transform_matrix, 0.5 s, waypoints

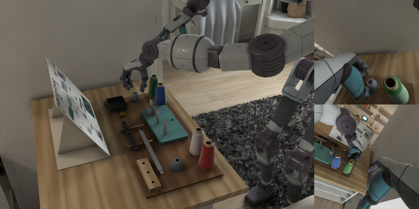R 437 -484 204, 1 0 -100, 92 -39 1, 119, tips 21 -14 152, 30 130 154, 6 130 155. L 682 -455 79, 1 0 -100, -44 90 0, 46, tips 22 -25 153, 34 -91 154, 9 -91 154. Camera 1340 646 807, -49 -68 -54, -81 58 0
right matrix: 0.394 0.919 0.007 0.437 0.919 -0.394 0.000 -0.484 0.002 0.006 -1.000 0.204; gripper: 0.119; thumb: 0.021 -0.014 0.152; index: 0.030 0.130 0.154; middle: 0.006 0.130 0.155
left matrix: -0.900 -0.435 0.006 0.682 -0.435 0.900 0.002 -0.455 -0.006 0.000 -1.000 0.079; gripper: 0.046; thumb: 0.022 -0.025 0.153; index: 0.034 -0.091 0.154; middle: 0.009 -0.091 0.154

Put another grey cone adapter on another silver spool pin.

right thumb: 0.021 -0.013 0.152
left matrix: -0.900 -0.436 0.006 0.683 -0.436 0.900 0.002 -0.455 -0.006 -0.001 -1.000 0.045; gripper: 0.032; thumb: 0.022 -0.035 0.152; index: 0.033 -0.085 0.153; middle: 0.009 -0.085 0.153
